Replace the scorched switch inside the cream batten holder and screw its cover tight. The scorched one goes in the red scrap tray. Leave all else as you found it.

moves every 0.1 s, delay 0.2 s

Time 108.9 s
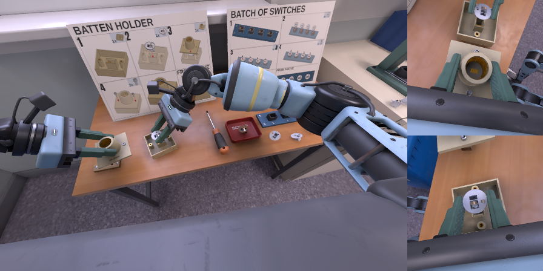C557 R462593310437570466453500588033e570558304 L437585297560574530548497412043e357538219

R501506500
R500505499
R500506500
R500506500
R500506500
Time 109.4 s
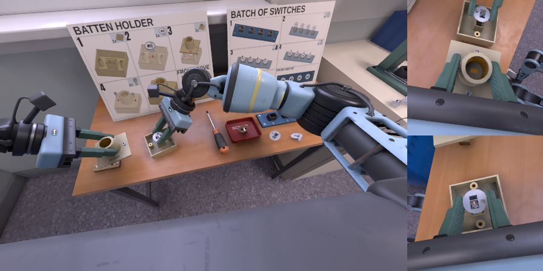C557 R463596311438571468453499588033e569559304 L437585297560574530548497412043e357538219

R500506500
R500506500
R500506500
R500506500
R500505500
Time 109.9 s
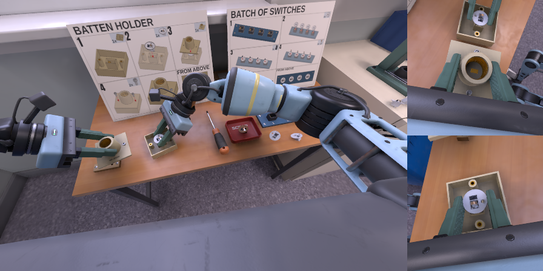C557 R463600311438571468453499588033e569561304 L437585297560574530548497412043e357538219

R500504500
hold
R500500500
hold
hold
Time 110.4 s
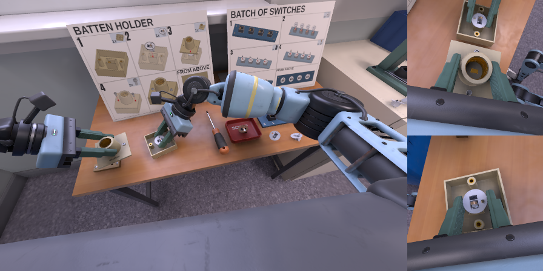C557 R463601311438571468453499588033e569562303 L437585297560574530548497412043e357538219

hold
hold
hold
R500500500500500500515
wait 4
R500495500
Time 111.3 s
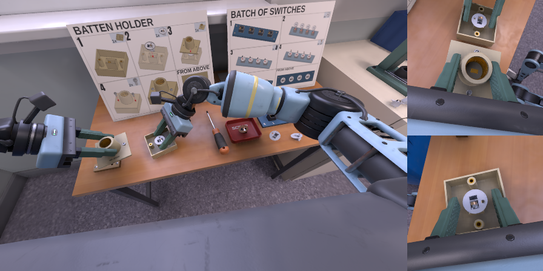C557 R462601311438571468453499588048e569561304 L437585297560574530548497412043e357538219

R500489500500500499506
R501479500500502499500
R501471499501504499506
R501472498501511497500
R501479496501519494507
